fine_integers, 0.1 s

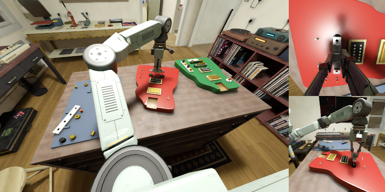R 768 -242 103, 0 0 -100, -91 41 0, 19. Base. Head -14 48. Camera 233 -19 465, 65 -16 -74, -24 -97 0
76819,-24176,10256,17056,-26362,10,1906,0,0,0,-2426,8379

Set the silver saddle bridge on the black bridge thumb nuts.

76770,-24104,9456,17050,-26361,6,0,-2,4,0,-2415,8379
